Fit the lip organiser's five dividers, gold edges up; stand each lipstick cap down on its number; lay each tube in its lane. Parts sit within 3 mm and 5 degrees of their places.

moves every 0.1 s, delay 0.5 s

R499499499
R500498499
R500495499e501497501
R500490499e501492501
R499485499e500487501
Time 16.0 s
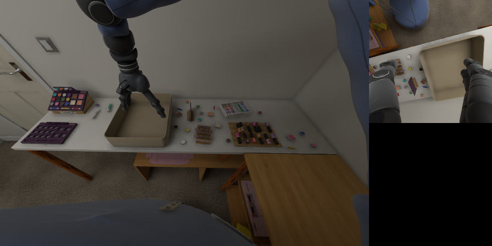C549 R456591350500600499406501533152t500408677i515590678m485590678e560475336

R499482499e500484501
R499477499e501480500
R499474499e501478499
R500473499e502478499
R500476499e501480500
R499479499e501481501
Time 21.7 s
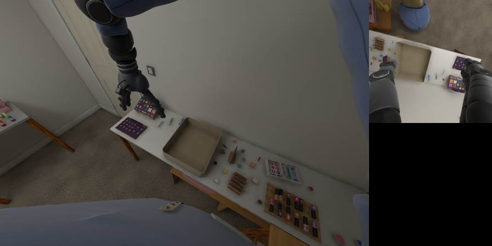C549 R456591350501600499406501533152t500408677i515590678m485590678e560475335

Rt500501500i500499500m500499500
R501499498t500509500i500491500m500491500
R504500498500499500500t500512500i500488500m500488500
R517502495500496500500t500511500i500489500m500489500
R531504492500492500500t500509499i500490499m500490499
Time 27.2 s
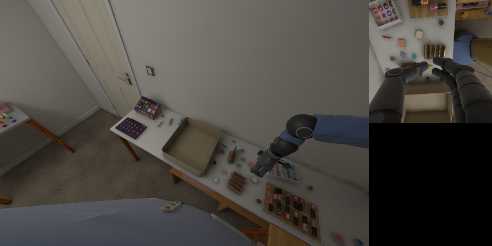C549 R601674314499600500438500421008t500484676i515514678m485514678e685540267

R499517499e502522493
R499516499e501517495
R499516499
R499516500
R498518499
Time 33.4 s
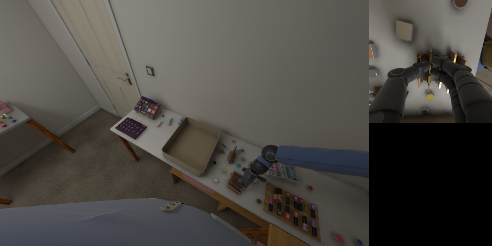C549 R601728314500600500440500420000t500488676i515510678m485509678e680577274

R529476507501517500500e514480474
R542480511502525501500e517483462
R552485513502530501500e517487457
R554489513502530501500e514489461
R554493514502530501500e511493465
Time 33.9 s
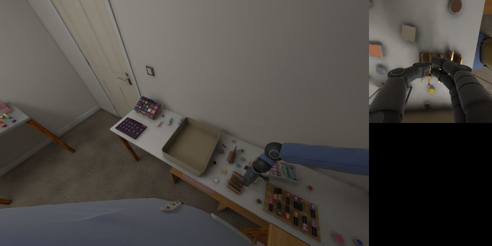C549 R603720315500600501437500423000t500488676i515510678m485510678e681574271

R553496514503531501500e509495468
R552498514503531501500
R552499513502530501500
R550501512502529502500
R545502511503526502500
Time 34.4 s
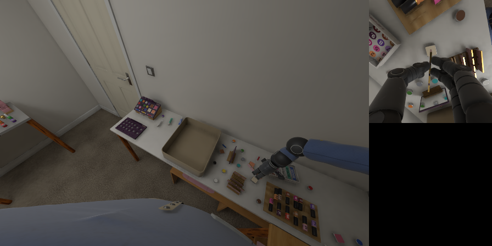C549 R627712321499600504408501460000t500488676i515510678m485510678e688565255

R534503509502520501500
R523503506501513500500
R511505503501507500500e500501500
R504505501
hold
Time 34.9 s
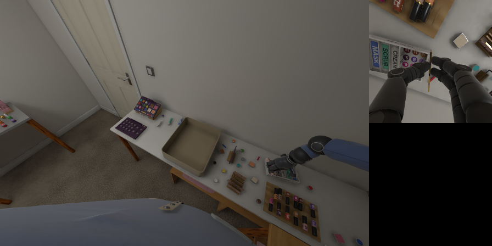C549 R654713328498600508401497513000t500488676i515510678m485510678e691564241

hold
hold
hold
hold
hold
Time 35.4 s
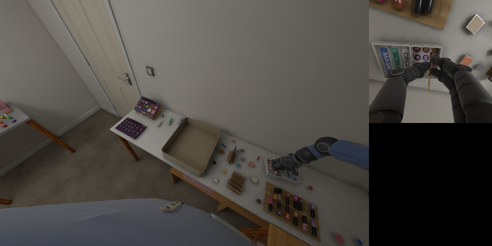C549 R663716331498600510405496530000t500488676i515510678m485510678e691565239

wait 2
R498504501
R498508503501500500500
R498509502
R499507501
R499506500
R499505499
R498502498
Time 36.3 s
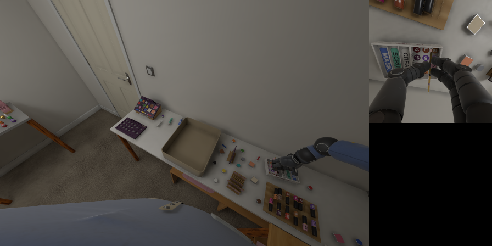C549 R663717331499600510405496530000t500488676i515510678m485510678e691565240

R498500497
R498499498499500500500
R499500500497500501500
R499501502495500501500
R500501502495500501500
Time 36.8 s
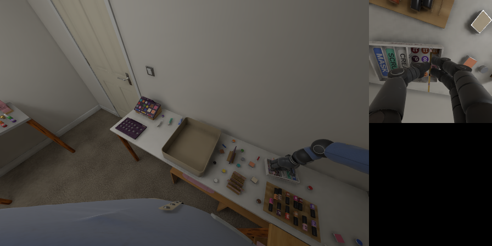C549 R663721332499599510405496530000t500488676i515510678m485510678e691568241

R499501501496500501500
R499500500
R499499500499500500500
hold
hold
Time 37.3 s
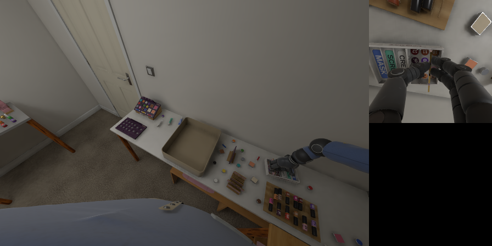C549 R663722331497600507405496530000t500488676i515510678m485510678e690569244

R499503499
R499507499
R499508499
R499507500
R499505500
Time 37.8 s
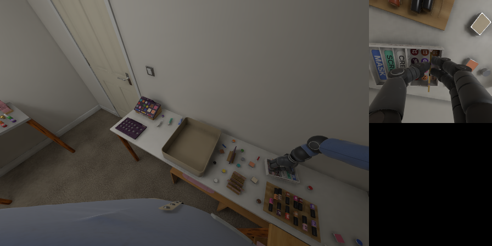C549 R663723332496600503405496530000t500488676i515510678m485510678e689569247

R498502499
hold
R499499499
R499499500
hold
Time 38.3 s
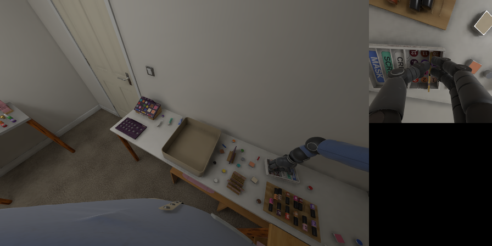C549 R663727332496600503405496530000t500488676i515510678m485510678e689571248

Rt500508497i500493498m500493498
Rt500503499i500498499m500498499
Rt500499500i500501500m500501500
Rt500498500i500502500m500502500
Rt500498500i500502500m500502500
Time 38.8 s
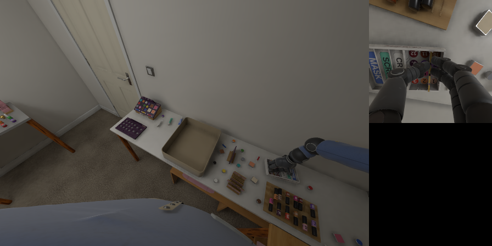C549 R663728332496600503405496530000t500488676i515510678m485510678e689572249

hold
Rt500499500
Ri500502500m500502500
hold
Rt500499500
R499497499i500501500
R499493499
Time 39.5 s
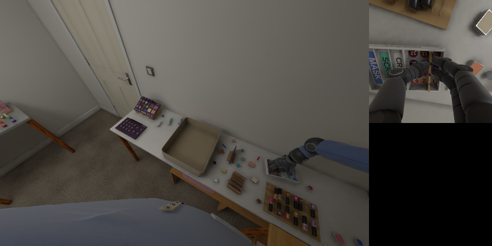C549 R663728332496600503405496530004t500486676i515512678m485512678e689572249

R499488499e501494500
R499483500
R499481500
R499485500
R499492499
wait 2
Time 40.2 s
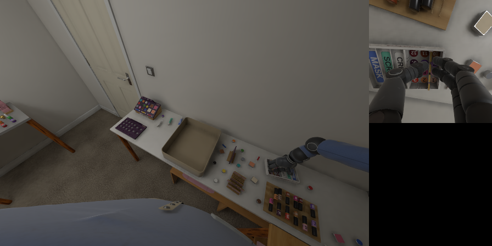C549 R663726332496600503405496530007t500484676i515514678m485514678e689570248

hold
hold
R495497498500499500500
R490497496500496500500
R476496490500489499500
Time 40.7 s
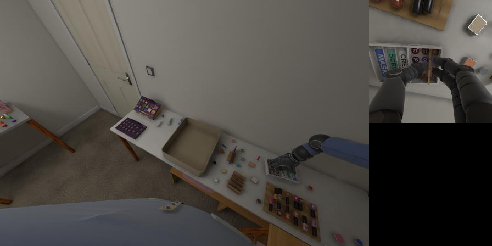C549 R663720332496600503405496530007t500484676i515514678m485514678e690567246

R462496484500482499500
R451496481500477499500e499499505
R447496479500475499500e498499509
R446496479500474498500e498499511
R446496478500474499500
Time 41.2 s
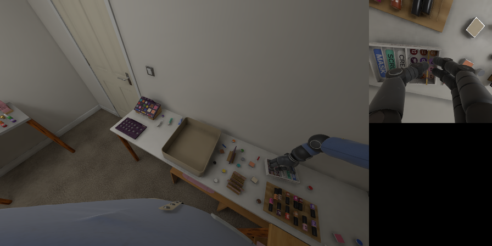C549 R661720331496600503404496526007t500484676i515514678m485514678e690567246

R446496478499474499500
R447497478499475499500
R447497478499475499500e493506522
R446498478499474500500e490507526
R448498480499475500500e489509527
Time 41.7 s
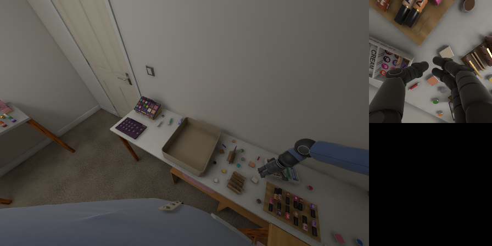C549 R636718321498600502401499483007t500484676i515514678m485514678e690566249

R451499480499477499500e488510529
R459500483500481499500
R469502487500486500500e492515512
R481504492499491500500e497517501
R491504496e500516493
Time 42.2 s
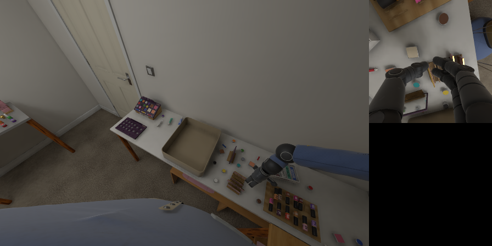C549 R609717310499600501419500441007t500484676i515514678m485514678e686570261

R497503498500499500500e502508492
hold
hold
hold
hold
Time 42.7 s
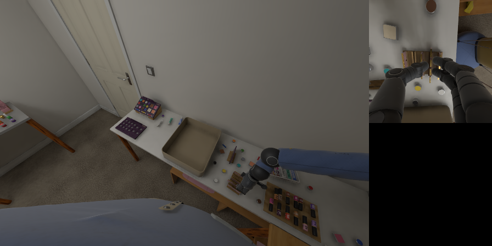C549 R593719303500600500438500422007t500484676i515514678m485514678e681577271

R499502500500499500500
R499506500
R500512500500499500500
R500514500500499500500
R500513500500499500500
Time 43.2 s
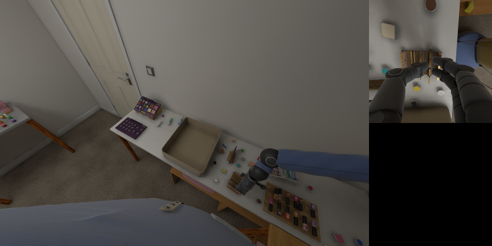C549 R593720303500600500438500421007t500484676i515514678m485514678e681579270

R499510500
R499507500
R498503500
R498501499
hold
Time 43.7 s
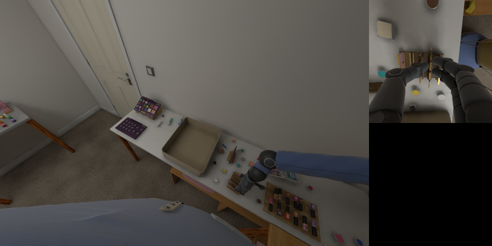C549 R593725304500600500440500420007t500484676i515514678m485514678e680582270

Rt500499501i500502501m500502501
hold
Rt500503501i500498501m500498501
Rt500504500i500496500m500496500
Rt500505500i500496500m500495500
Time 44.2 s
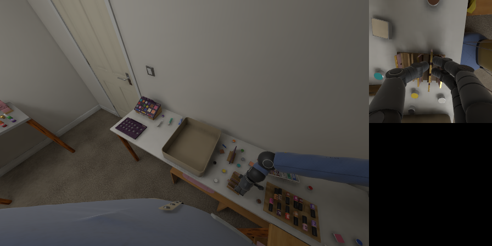C549 R593728304500600500440500420006t500485676i515513678m485513678e679584271

Rt500501500i500499500m500499500
Rt500505498i500497499m500497499
Rt500509495i500494497m500494497
Rt500512494i500491496m500491496
hold
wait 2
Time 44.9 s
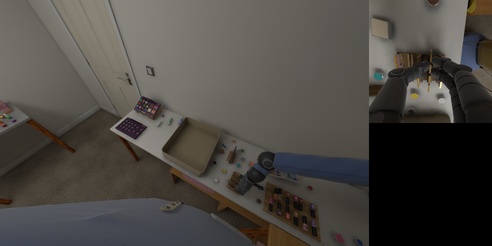C549 R593728304500600500440500420001t500487677i515511678m485511678e679584270

R499497500
R499493500
R499488500
R499484499
R501481500e505486497
R510480503500505500500
R521481508501510500500
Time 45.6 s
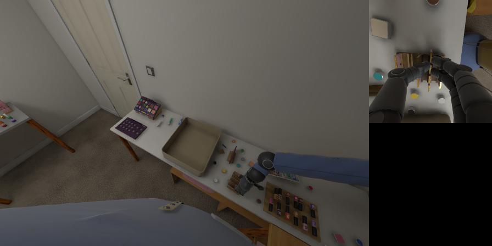C549 R593728304500600500440500420000t500489676i515510678m485510678e679584270

R536484512501517500500
R547487515501521500500
R552490517502523501500
R553492517502524501500e514485461
R552493517502524501500e510486468
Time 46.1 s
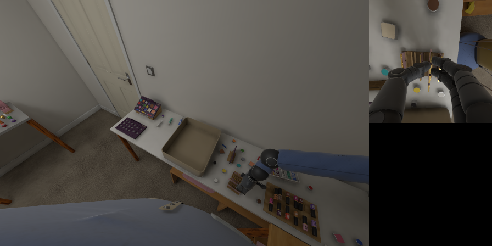C549 R595720304500600500438500422000t500489676i515510678m485510678e682578269

R552495518502524500500
R552497517502524500500
R553498517502524501500
R552499517502524501500
R552500517503524501500e503497485
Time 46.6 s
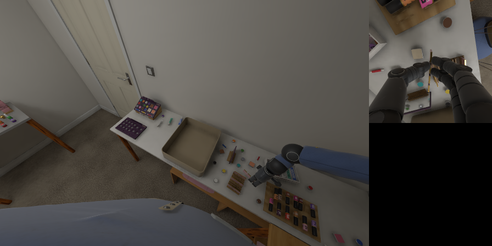C549 R618715312499600503414500449000t500489676i515510678m485510678e689570251

R551501517503523501500e502498489
R548502516502522501500e501500494
R538503512501518501500
R529503509501513501500
R516504505501508500500
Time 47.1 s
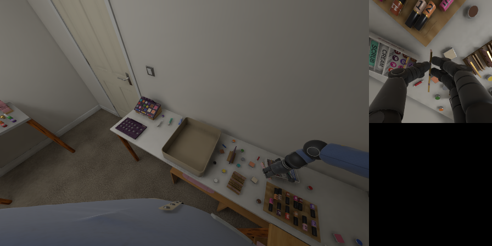C549 R646714321499600506400499490000t500489676i515510678m485510678e692567238

R507505502
R501503500501501499500
hold
hold
hold
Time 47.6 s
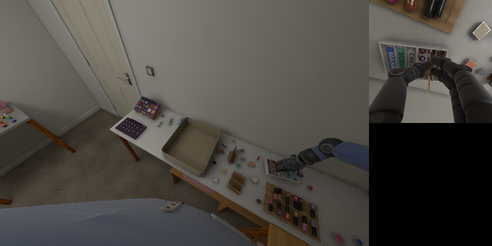C549 R668716329498600509403496525000t500489676i515510678m485510678e692567235

hold
hold
hold
hold
R499503499501500501500
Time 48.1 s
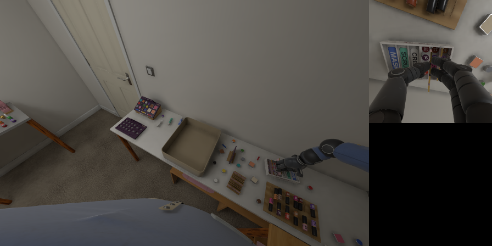C549 R671718330499600510404496528000t500489676i515510678m485510678e692568235

R499507498
R499507498501500501500
R499504500
R498502498
R498501497
R498500498498500500500
R499500500496500501500
R499500501496500501500
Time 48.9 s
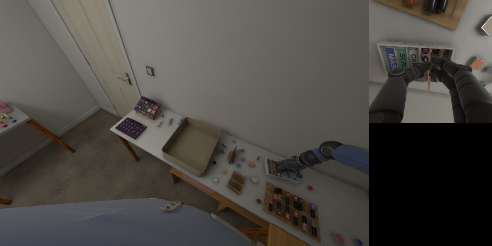C549 R670721329497599511404495528000t500489676i515510678m485510678e692569235

R499501501496500501500
R499501501496500501500
R499501501496500501500t500510496m500491496
hold
hold
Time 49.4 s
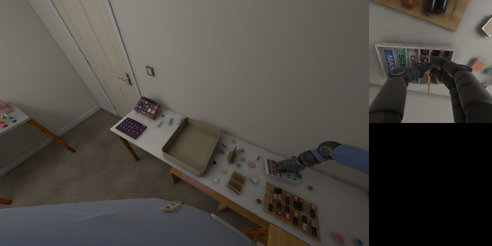C549 R670722329497600508404494528000t500489676i515510678m485510678e691570237

hold
R499502499
R499507499
R499508499
R499507499e498504506
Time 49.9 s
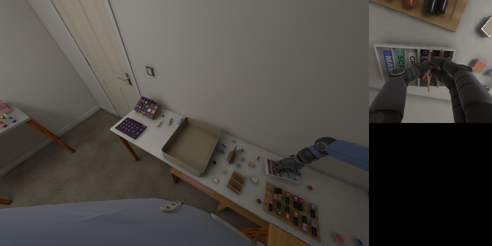C549 R670723329495600502404494529000t500489676i515510678m485510678e690571242

R499505499e499501504
R499502499
hold
hold
Rt500508497i500493497m500493497
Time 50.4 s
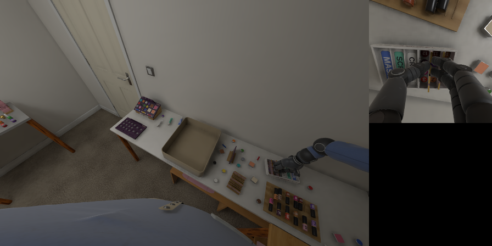C549 R671726329495600502404494529000t500488676i515510678m485510678e690572243

Rt500503499i500498499m500498499
Rt500499500i500501500m500501500
Rt500498500i500502500m500502500
Rt500497500i500503500m500502500
Ri500502500
hold
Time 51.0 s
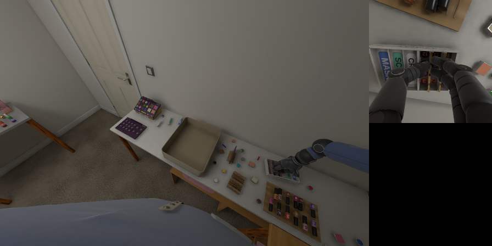C549 R671727329495600502404494529000t500488676i515510678m485510678e690572244

hold
Rt500499500
hold
R498498500
R498493500
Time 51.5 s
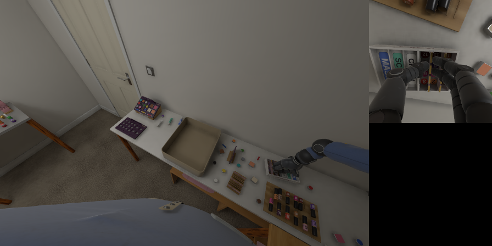C549 R671727329495600502404494529005t500486676i515513678m485513678e690572244

R499488500
R499483499m500501500
R499480499
R499484500i500501500
R499491500t500499500m500501500
R498497499500500500500
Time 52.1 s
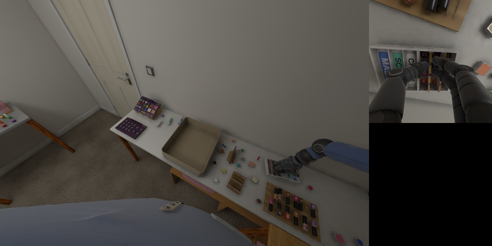C549 R670727329495600502404494529006t500485676i515513678m485513678e690572244

hold
hold
hold
hold
R497497499500499500500
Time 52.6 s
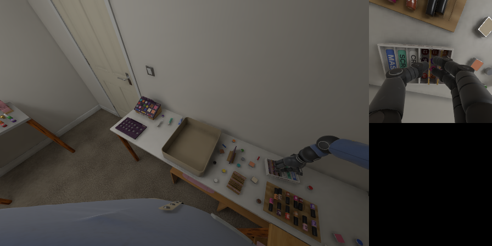C549 R671720329495600502404494529007t500485676i515514678m485514678e691569241

R487496499500495499500
R475496498500489499500
R460496496500481499500e498499510
R448496495501475499500e497499514
R443496496501473498500e496500518
R443496495500473498500e495502521
R443496495500472498500e493504525
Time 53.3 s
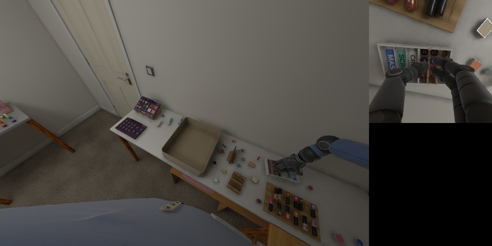C549 R669719329495600502404495526008t500484676i515514678m485514678e691568241

R442497494500472499500e492505526
R441497494499472499500e491504530
R443497494499473499500e488505534
R444498494499473499500e487505535
R447499495500475499500
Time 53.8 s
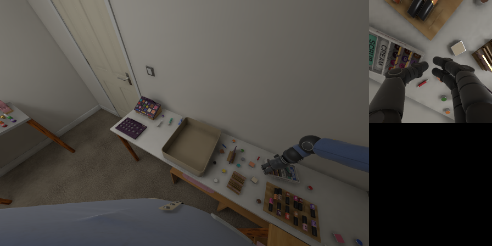C549 R644718327497600502401497484008t500484676i515514678m485514678e689568249

R457500497500480499500
R468502496499485499500
R481504497499491500500
R490505498
R497503499500499500500
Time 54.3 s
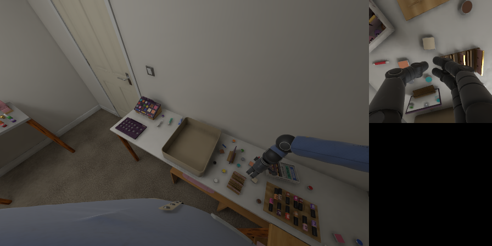C549 R615717324499600500421500439008t500484676i515514678m485514678e684570266

hold
hold
hold
hold
R499502500
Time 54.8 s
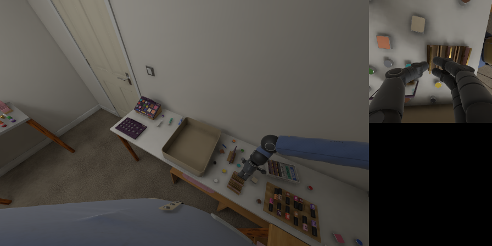C549 R601719323500600500438500422008t500484676i515514678m485514678e679574276

R499506500500499500500
R499511500500498500500
R499514500500498500500e499506501
R499514500
R499510500
R499506500
R499503500
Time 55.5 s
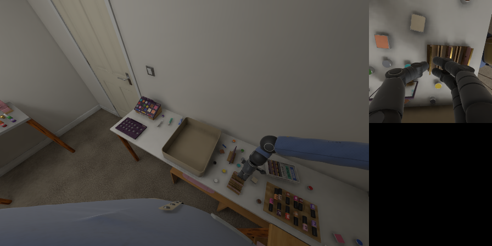C549 R601721324500600500439500421008t500484676i515514678m485514678e678575277

hold
hold
hold
Rt500504500i500495500m500495500
hold
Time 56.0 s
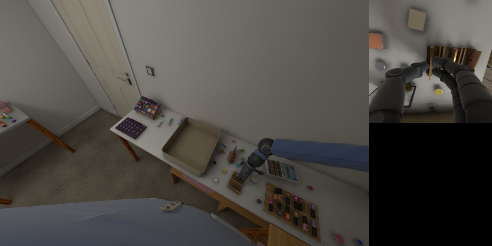C549 R601728324500600499440500420008t500484676i515514678m485514678e677578278

Rt500504500m500495500
Rt500499500i500495500m500495500
Rt500504499i500497499m500497499
Rt500508496i500495497m500494497
Rt500513494i500493496m500493496
hold
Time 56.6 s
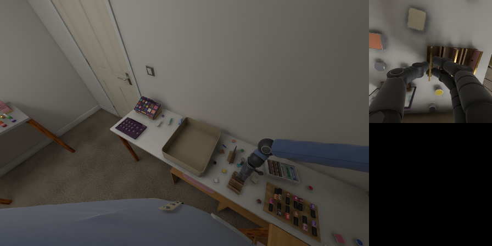C549 R601728324500600500440500420002t500487677i515511678m485511678e677579278

Ri500492497m500492497
Rt500511496
hold
Rm500491496
R499494499
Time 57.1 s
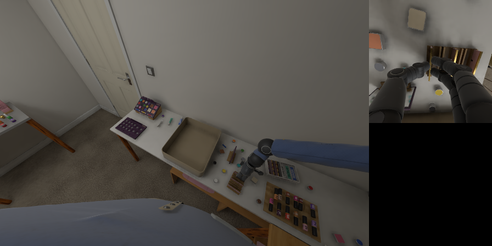C549 R601728324500600500440500420000t500488676i515510677m485510678e677579278

R499487499
R501482500500502500500
R505482502500507500500
R513485504500517499500
R523488506500528499500e509491485
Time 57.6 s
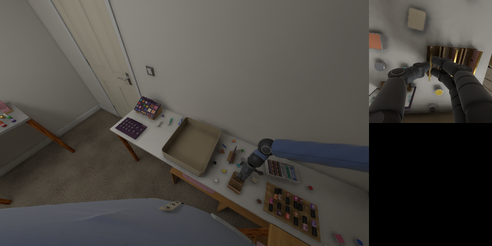C549 R601728324500600500440500420000t500488676i515510678m485510678e677579278

R531489508501536498500
R533489510501540498500
R533491509501540498500
R534492510501541498500e508496483
R534493510502541498500e507497484
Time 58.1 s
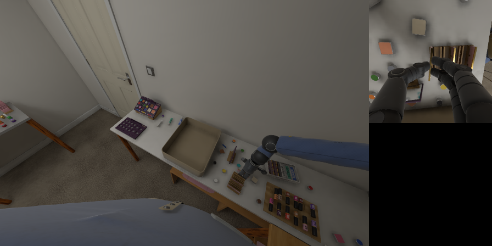C549 R605720325501600500428500431000t500488676i515510678m485510678e679575275

R534493511503541498500e506497485
R534494509502541498500
R534495509502541498500
R533496510503541498500
R533496509503540497500e503502490
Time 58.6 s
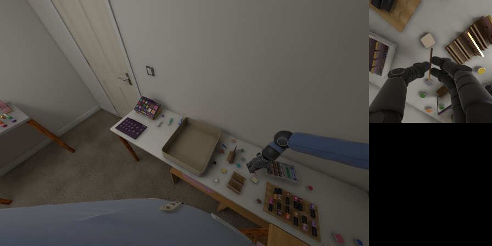C549 R623717330503600500400503496000t500488676i515510678m485510678e684572266

R535497509504541497500e502502492
R533497511504540498500e502502493
R533498510504540498500e502504492
R533498510505540498500e501505494
R533499509505539498500e501504494
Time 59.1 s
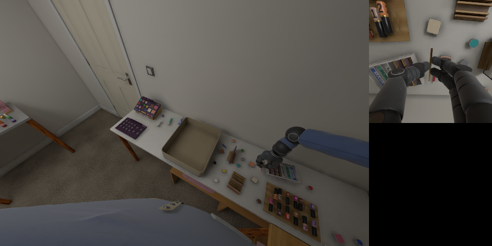C549 R641715336507600500424505565000t500488676i515510678m485510678e686572259

R530500508504536498500
R525501507504530498500
R517503504503522498500
R510503502502514499500
R504504501501506499500
